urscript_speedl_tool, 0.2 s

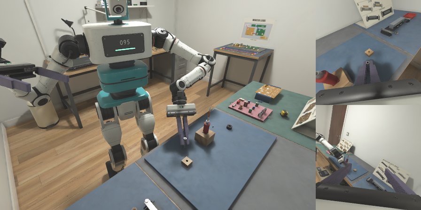R -344 205 464, 95 15 -28, -24 -22 -94, 128. L 113 509 508, 8 66 -75, -99 0 -11, 10. Base. Camera 560, 0 53 85, 100 1 0

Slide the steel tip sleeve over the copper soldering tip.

speedl(in_tool([0.000, 0.000, 0.000, 0.00, 0.00, 0.00]), a=5) # right
rq_move(0) # right
speedl(in_tool([0.082, -0.015, -0.076, 0.00, 0.00, 0.00]), a=5) # left
rq_move(255) # left
set_base([0.000, 0.000, 0.00])
